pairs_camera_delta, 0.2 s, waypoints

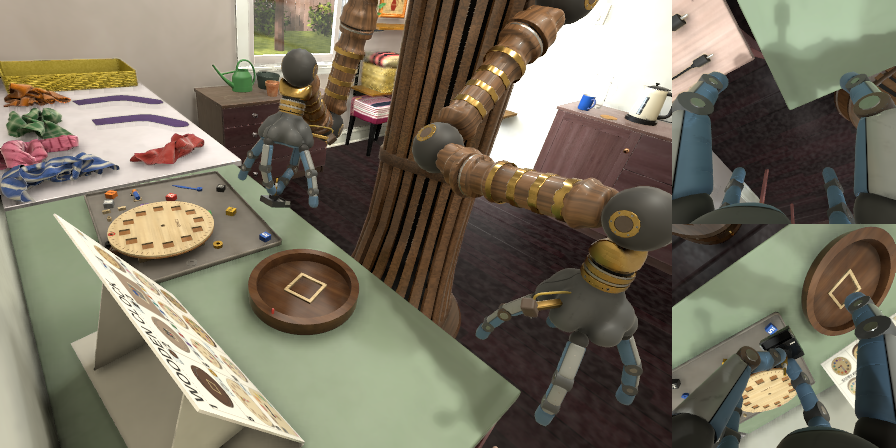R -148 -90 934, -23 94 25, -52 10 -85, 3, tips 0 -10 178, 116 0 177, 0 13 179, -116 0 177. L 358 229 633, -10 83 54, -86 -35 37, 195, tips 0 110 179, 110 0 179, 0 -110 179, -110 0 179. Base. Camera 603, 10 -83 -54

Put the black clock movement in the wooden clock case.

R: position x=+1 y=-3 z=-5 rotation rx=-0.4 ry=+0.3 rz=+0.7 grip=-3 thumb thumb_x=+0 thumb_y=+14 thumb_z=-9 index index_x=+1 index_y=+0 index_z=-1 middle middle_x=+0 middle_y=-22 middle_z=-14 ring ring_x=-1 ring_y=+0 ring_z=-1 | L: position x=+0 y=+0 z=+0 | base forward=+0 left=+0 turn_left=+0.0
